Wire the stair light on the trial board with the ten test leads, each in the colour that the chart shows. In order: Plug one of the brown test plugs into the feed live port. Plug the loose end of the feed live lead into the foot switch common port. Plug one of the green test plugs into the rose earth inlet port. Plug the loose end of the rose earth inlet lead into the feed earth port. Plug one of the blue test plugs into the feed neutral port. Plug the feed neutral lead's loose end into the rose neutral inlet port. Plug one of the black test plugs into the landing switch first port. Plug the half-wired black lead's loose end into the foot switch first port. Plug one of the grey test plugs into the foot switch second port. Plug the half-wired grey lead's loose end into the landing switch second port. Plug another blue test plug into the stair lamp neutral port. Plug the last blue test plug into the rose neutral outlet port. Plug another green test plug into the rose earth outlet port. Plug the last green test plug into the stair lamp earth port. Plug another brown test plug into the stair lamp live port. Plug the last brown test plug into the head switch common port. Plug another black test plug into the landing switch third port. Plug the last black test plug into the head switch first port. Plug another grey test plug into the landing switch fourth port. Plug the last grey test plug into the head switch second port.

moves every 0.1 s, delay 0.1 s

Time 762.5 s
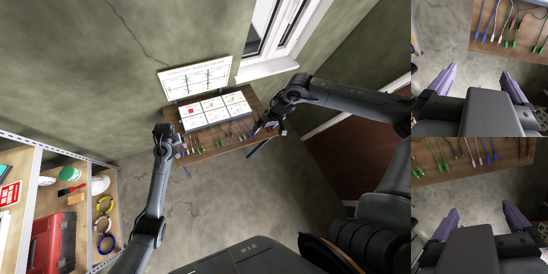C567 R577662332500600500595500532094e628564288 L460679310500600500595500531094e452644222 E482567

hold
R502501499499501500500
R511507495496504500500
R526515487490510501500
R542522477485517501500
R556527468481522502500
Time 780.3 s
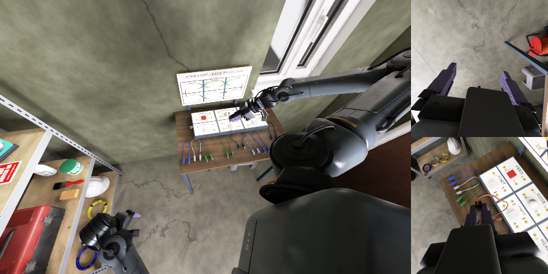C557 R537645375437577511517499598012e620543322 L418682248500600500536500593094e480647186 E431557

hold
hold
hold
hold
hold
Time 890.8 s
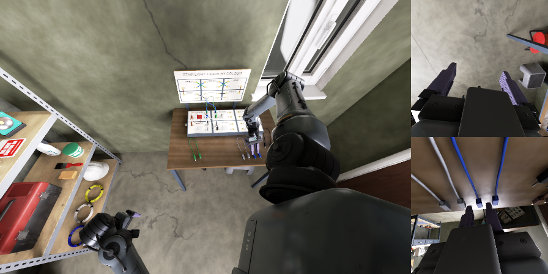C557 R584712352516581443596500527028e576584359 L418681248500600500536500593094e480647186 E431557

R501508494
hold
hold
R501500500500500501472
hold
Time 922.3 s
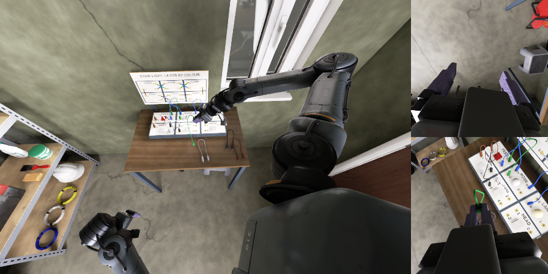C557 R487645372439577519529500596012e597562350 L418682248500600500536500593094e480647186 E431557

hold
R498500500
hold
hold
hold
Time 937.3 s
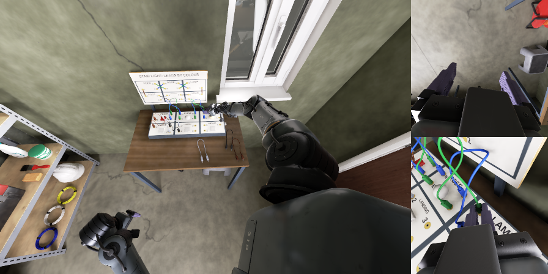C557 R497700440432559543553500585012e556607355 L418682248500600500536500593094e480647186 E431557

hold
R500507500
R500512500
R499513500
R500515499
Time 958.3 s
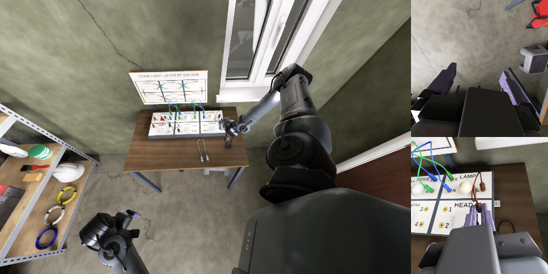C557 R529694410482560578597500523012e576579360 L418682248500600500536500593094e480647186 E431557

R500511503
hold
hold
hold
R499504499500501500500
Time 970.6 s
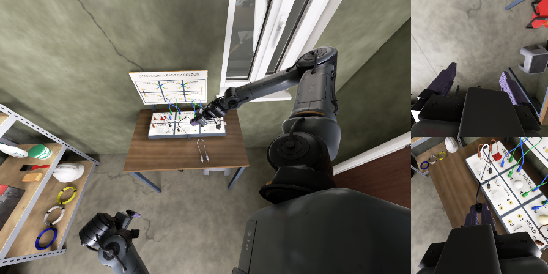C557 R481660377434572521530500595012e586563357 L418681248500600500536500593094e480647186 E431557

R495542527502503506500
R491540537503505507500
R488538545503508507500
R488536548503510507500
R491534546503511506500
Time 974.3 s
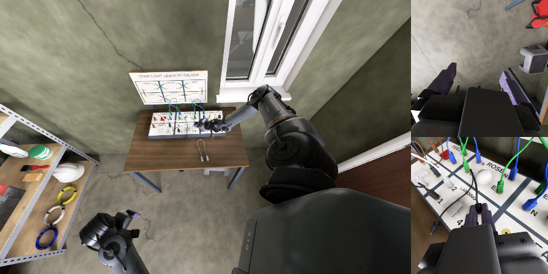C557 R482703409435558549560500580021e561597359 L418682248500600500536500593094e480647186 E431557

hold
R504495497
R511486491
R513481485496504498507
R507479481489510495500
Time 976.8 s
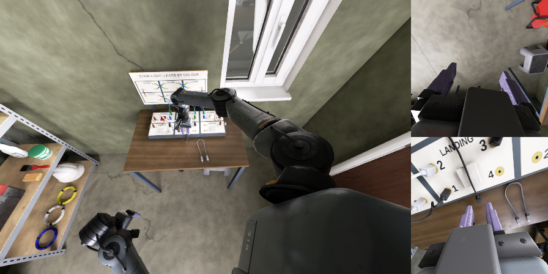C557 R467698385500599487599499489028e518597353 L418681249500600500536500593094e480647186 E431557

R498524495498498501500
R499521497498498501500
R500517498499499500500
R499513498
hold
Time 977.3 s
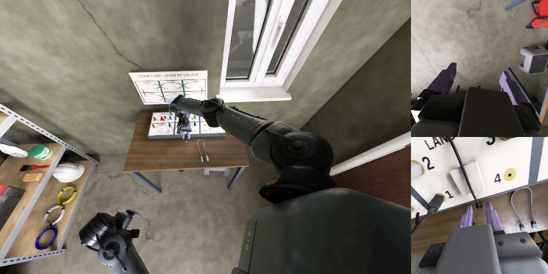C557 R466709383499599485600500492028e507604344 L418681248500600500536500593094e480647186 E431557

R500502501
hold
R499500500500500500472
hold
hold
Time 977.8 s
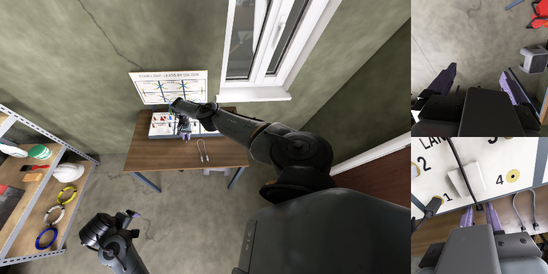C557 R466710383499599485600500492028e506604342 L418681248500600500536500593094e480647186 E431557

hold
hold
hold
hold
hold
R502488500
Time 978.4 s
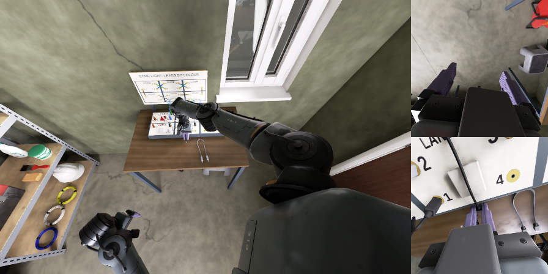C557 R466709382499599485600499492012e506604342 L418681248500600500536500593094e480647186 E431557

R503476500502499500500
R508471506506497502500
R511475506509495503500
R513477506511494503500e549489519
R518478509514491504500e555490514
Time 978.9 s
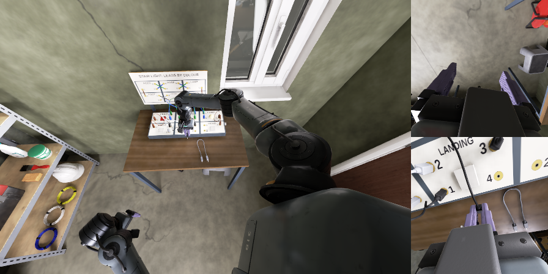C557 R471695386496600501600504500012e533597358 L418681248500600500536500593094e480647186 E431557

R524478514519488506500e561484513
R530479516523486507500
R532481515524487507500
R533487516525489506500
R534494517527490504500
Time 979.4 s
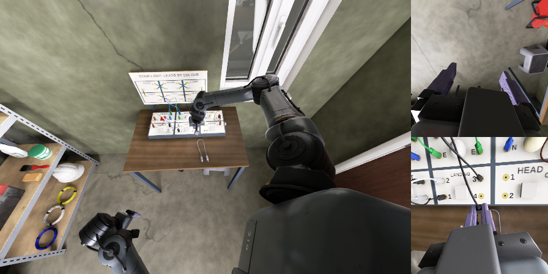C557 R489686395481589542596509526012e564584362 L418681248500600500536500593094e480647186 E431557

R533501518527492503500
R530505519525493503500
R522510522520494502500
R509516526513496502500
R498520524507498501500
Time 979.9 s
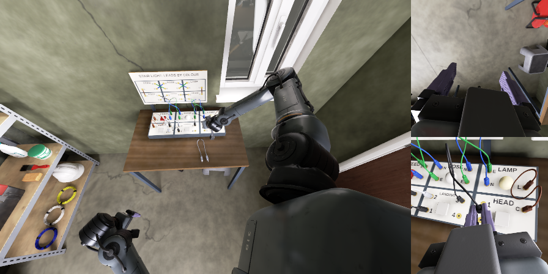C557 R500690406472569567593501538012e572582361 L418681248500600500536500593094e480647186 E431557

R495521515
R496517506
R498509501
hold
hold
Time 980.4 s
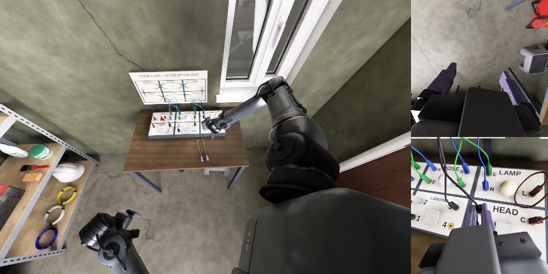C557 R499697410472567569592500538012e569589360 L418681248500600500536500593094e480647186 E431557

hold
R499503501500499501500
R499507501
R499509500
R499508499
R500505500
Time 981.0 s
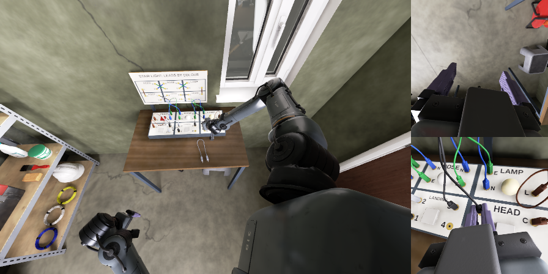C557 R499699410471567569592500539012e568591360 L418681248500600500536500593094e480647186 E431557

hold
hold
R500507500
R500511500
R499512500
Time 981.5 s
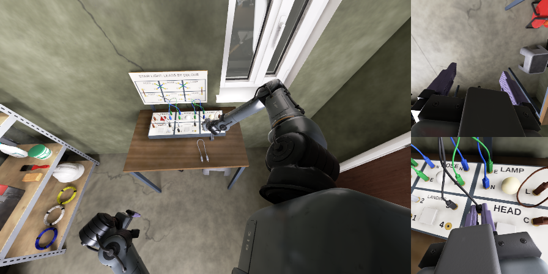C557 R499701410471567569592501539012e567592360 L418682248500600500536500593094e480647186 E431557

R499514500
R500511500
R500510499498499499500
R500506500
R500503500
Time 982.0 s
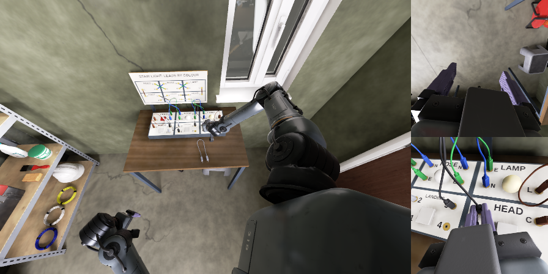C557 R498702411471566569592500539012e567593359 L418682249500600500536500593094e480647186 E431557

R500502500
hold
hold
R500502499499500500510
R500502499499500500509
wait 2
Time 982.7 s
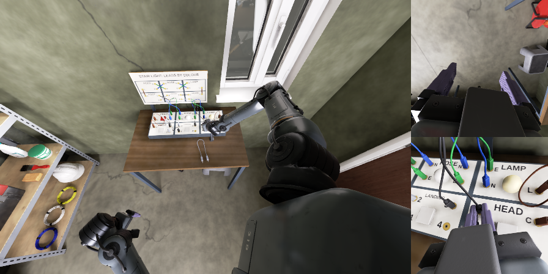C557 R498702411471567568592500539012e567593359 L418681248500600500536500593094e480647186 E431557

hold
hold
R501494497
R505485489
R509480481500500500507
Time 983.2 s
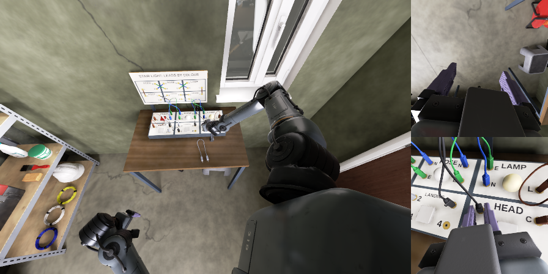C557 R499701409471567568592501539021e569590360 L418681248500600500536500593094e480647186 E431557

R511478475
R512479467497501499500
R511482458490501497500
R506485458483502495500
R500488464478502493500
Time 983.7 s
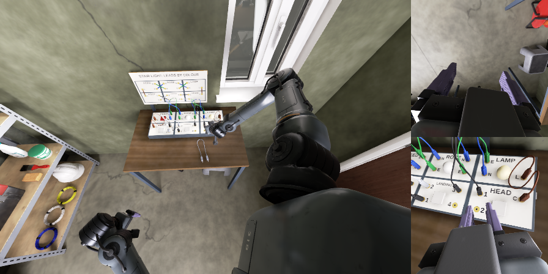C557 R505690391473575561592502538028e576577361 L418681248500600500536500593094e480647186 E431557

R496492469475503492500
R495495471473504491500
R493497470472504491500
R491498469472503491500
R489500469472503491500
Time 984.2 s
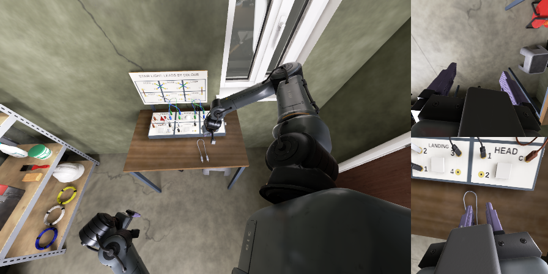C557 R502686374488597520595505532028e571578362 L418681248500600500536500593094e480647186 E431557

R488503469473504491500e471521503
R487506470473504491500
R487510473473503491500
R489517476473502491500
R491524481476502493500
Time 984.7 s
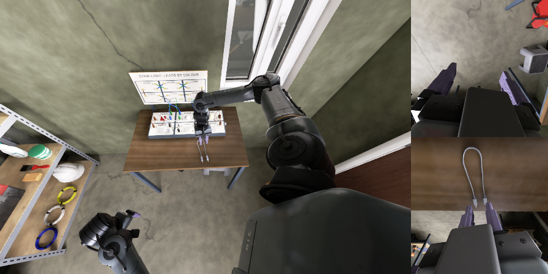C557 R495691357506593465597502523028e552592361 L418681248500600500536500593094e480647186 E431557

R493528486479503493500e447527487
R495526493484502495500e447520485
R495521500490501497500e452516483
R499513502496501498500e472509489
hold
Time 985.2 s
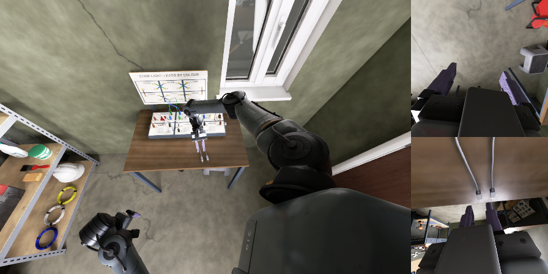C557 R493702353512580442598500520028e528603354 L418681248500600500536500593094e480647186 E431557

hold
hold
hold
hold
R501510493
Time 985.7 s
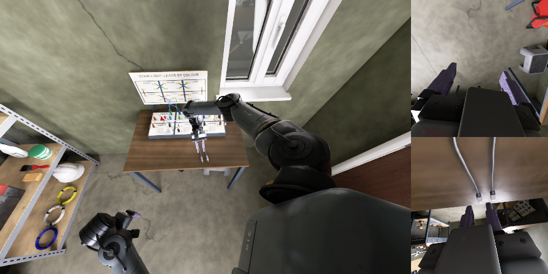C557 R493703353512581442598500520028e528603354 L418682248500600500536500593094e480647186 E431557

R502519486e503504499
R503521484e502502500
R502518487500501500500
R501514491
R502511493
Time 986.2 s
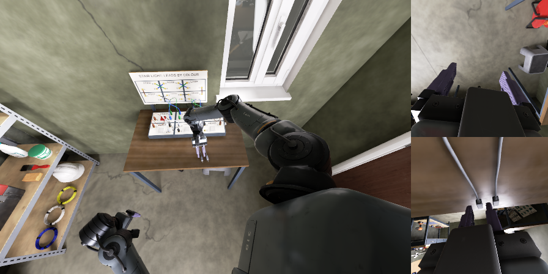C557 R494712346511580442598500519028e529606353 L418681248500600500536500593094e480647186 E431557

R501506496
hold
hold
R500500500500500500472
hold
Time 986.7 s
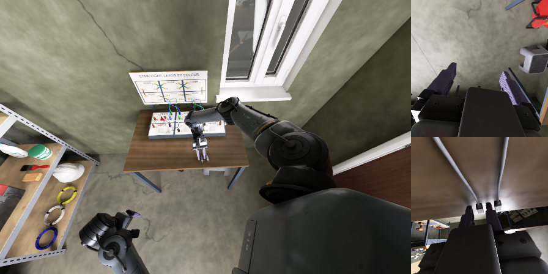C557 R494714345511581442598500519028e529607353 L418681248500600500536500593094e480647186 E431557

hold
hold
hold
hold
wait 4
R500487500501499501500
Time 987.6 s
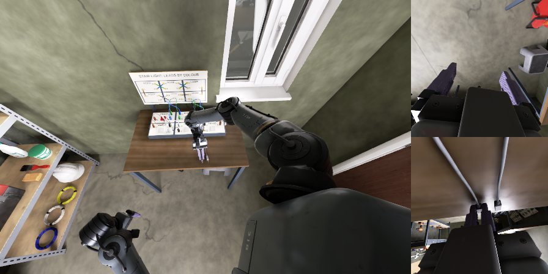C557 R494714345511580442598500519012e529607353 L418681248500600500536500593094e480647186 E431557

R499472501502498502500
R498463506505496505500
R495460508508492508500
R491460510513488512500
R489462512517485515500
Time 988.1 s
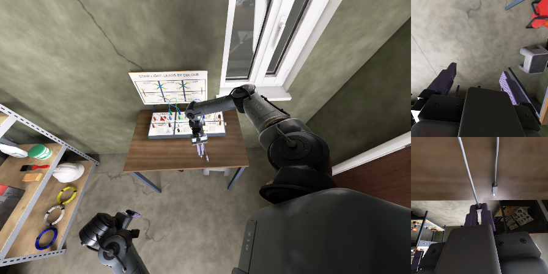C557 R492695348507589455595509531012e546593361 L418681248500600500536500593094e480647186 E431557

R489462513518483517500
R489463513518483517500
R489463514518484517500
R490464515519484517500
R491464516519484517500
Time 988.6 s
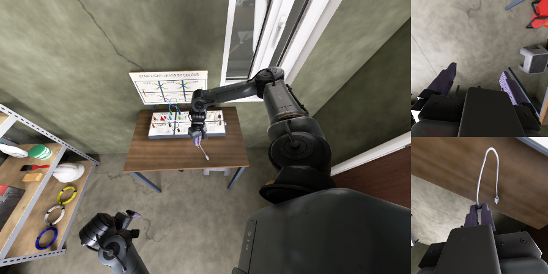C557 R485672357482598491572519567012e564578363 L418681248500600500536500593094e480647186 E431557

R492464516518483517500
R493464518518483516500
R495465519519484517500
R496465520519484517500
R498466520518484516500e536481484
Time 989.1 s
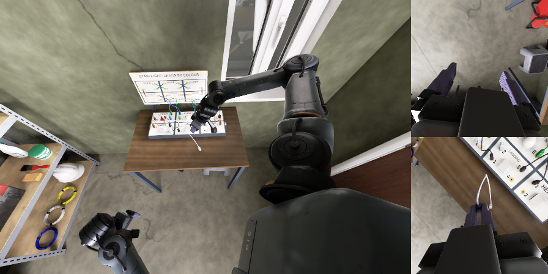C557 R482654366454588513545510589012e583565358 L418681248500600500536500593094e480647186 E431557

R498472518515487514500
R498479513511490511500
R499489507506494506500
hold
hold
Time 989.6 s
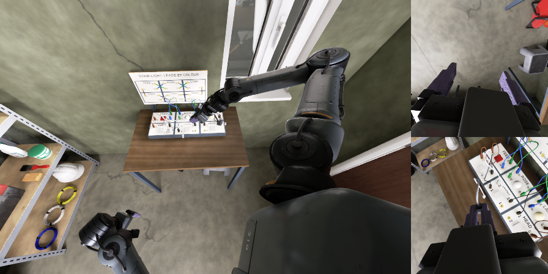C557 R482645372438576519529500596012e593560353 L418681248500600500536500593094e480647186 E431557

hold
R500500500
hold
hold
hold
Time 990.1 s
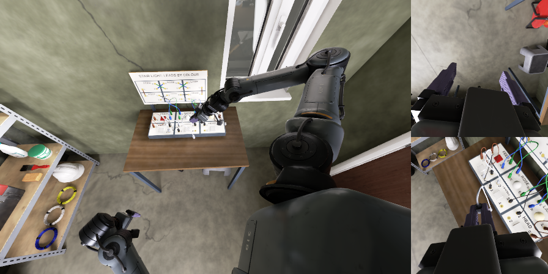C557 R482645372439577519529500596012e593560353 L418681248500600500536500593094e480647186 E431557

hold
hold
hold
hold
hold
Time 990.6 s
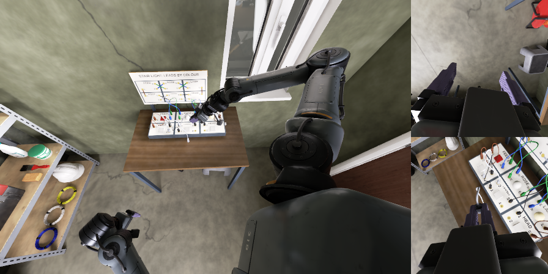C557 R482645372439577519529500596012e593560353 L418681248500600500536500593094e480647186 E431557

hold
hold
hold
hold
hold
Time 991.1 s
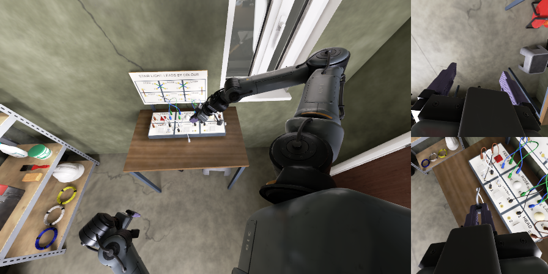C557 R482645372439577519529500596012e593560353 L418681248500600500536500593094e480647186 E431557

hold
R500513503500500502500
R499527507501500503500
R499535509502501504500
R498538511502501505500
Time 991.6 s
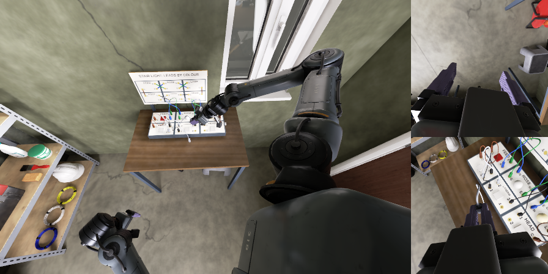C557 R481657375435573520530500595012e590562355 L418681248500600500536500593094e480647186 E431557

R498539514502502506500
R496540517502503506500
R492542523503506506500
R489544528503508507500
R489543530503510508500
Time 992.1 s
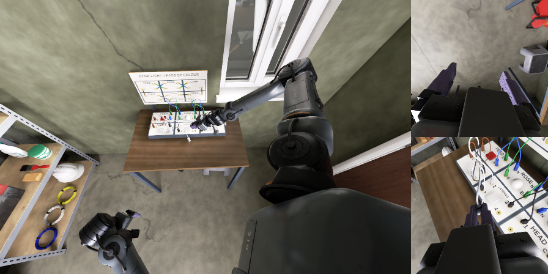C557 R478678386430565528537500593012e576575360 L418681248500600500536500593094e480647186 E431557

R493539529503513507500
R506530522502516504500
R518523514501516502500
R517520508501511500500
R509517504500506500500
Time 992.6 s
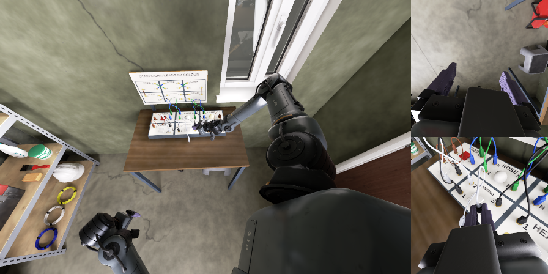C557 R481694396435559547559500581012e567588361 L418681248500600500536500593094e480647186 E431557

R502510501500503500500
R501503500
hold
hold
hold
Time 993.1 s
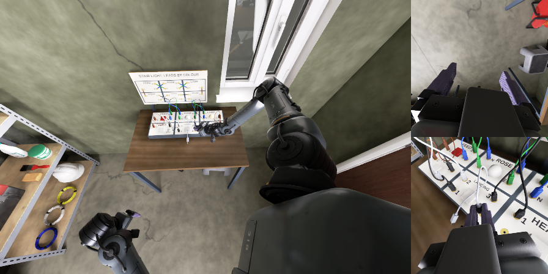C557 R482696397436559549561500579012e566590361 L418681248500600500536500593094e480647186 E431557

hold
hold
hold
hold
hold
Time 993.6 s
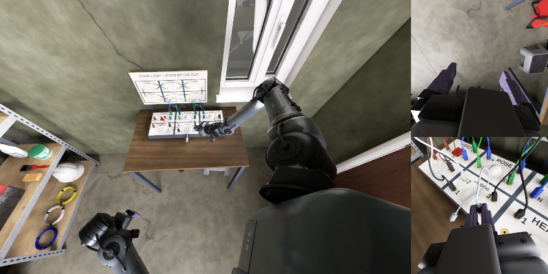C557 R482696397436559549561500580012e566590361 L418681248500600500536500593094e480647186 E431557

hold
R500504501e493501501
R499508501500499501500e492504500
R498508501
R501508500
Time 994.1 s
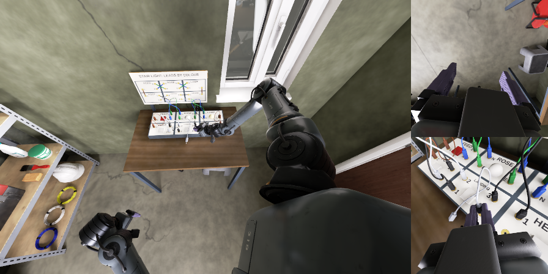C557 R482699397435558548560500580012e563591361 L418681248500600500536500593094e480647186 E431557

hold
hold
hold
R500507500
R500512500
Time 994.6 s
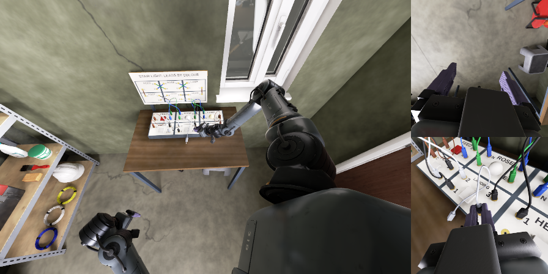C557 R482701397435558548560501580012e563593360 L418681248500600500536500593094e480647186 E431557

R499513500
R499514500
R499512500
R500510499
R500507499
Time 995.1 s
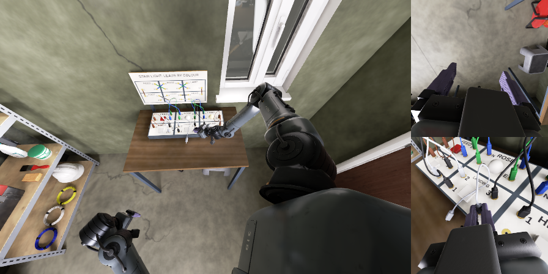C557 R482702397434557549560501580012e562595360 L418682249500600500536500593094e480647186 E431557

R500503499
R500502500
hold
R500502500499500499500
hold
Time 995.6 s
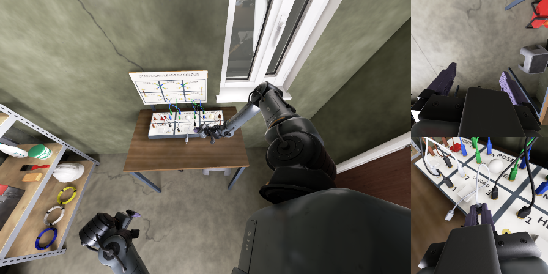C557 R482702397435558549560500580012e562594360 L418681248500600500536500593094e480647186 E431557

R500502499499500499510
R500502499499500499509
hold
hold
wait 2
R501498500
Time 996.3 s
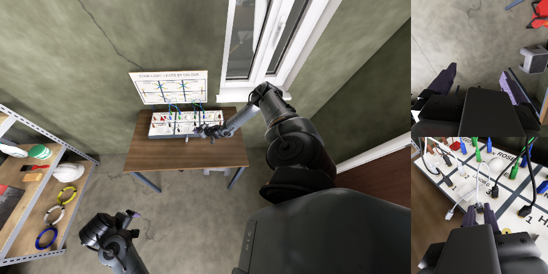C557 R482703397435559548560500580021e562594360 L418681248500600500536500593094e480647186 E431557

R508490495
R514482489498502499507
R510480487492508496500
R500480487487515493500
R491484489485518490500
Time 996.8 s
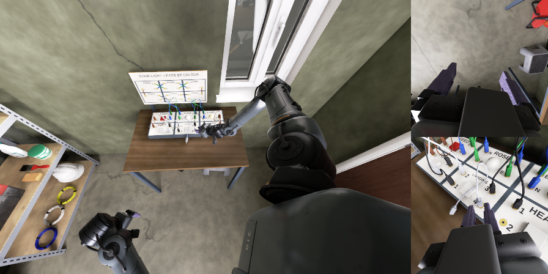C557 R486695392442565549567504574021e569584361 L418681248500600500536500593094e480647186 E431557

R487489492484518488500
R485493494483520489500
R484496494482522491500
R485499494480522494500
R486502494479522496500
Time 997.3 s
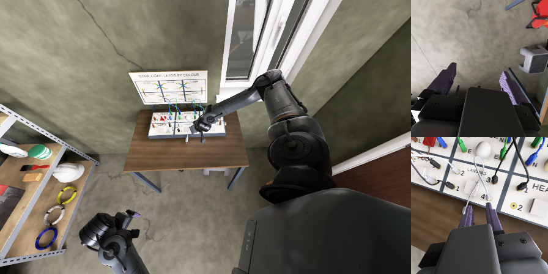C557 R479691388472587540590509543028e558585363 L418681248500600500536500593094e480647186 E431557

R486506494478522496500
R485508494478522495500e461511497
R484509494479521494500e457512494
R484511494480520493500e452515490
R487512493482518493500e450515488
